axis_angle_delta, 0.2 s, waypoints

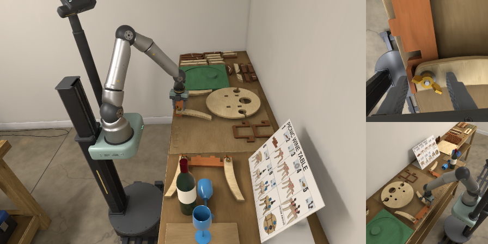R 358 260 66, -9 1 -100, 98 -15 -9, 53. Base. Camera 501 -976 929, -8 78 -62, 100 4 -8

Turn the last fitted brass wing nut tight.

rotation: 0.09 0.00 1.00 27.6
base: 0.0 0.0 0.0
